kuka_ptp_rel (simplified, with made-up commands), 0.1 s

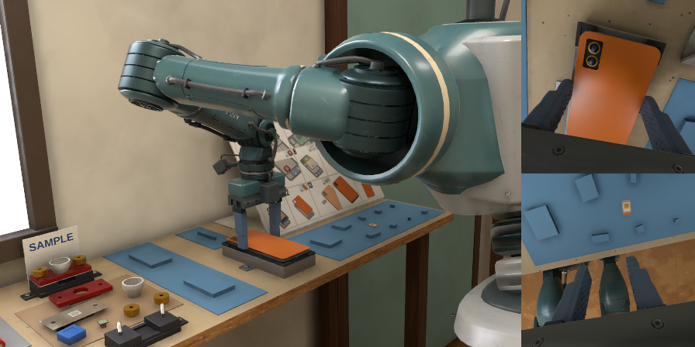R joints 101 54 -97 135 -84 87 -99, 315 -176 141, 0 0 -100, -1 -100 0, 40. L joints 100 23 -117 104 -86 66 -103, 420 72 41, 0 0 -100, -1 -100 0, 75. Torso joints 355. Base. Camera -340 779 415, 71 -67 -23, -69 -72 -4

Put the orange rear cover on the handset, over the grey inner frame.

L: GRIP(85.3)
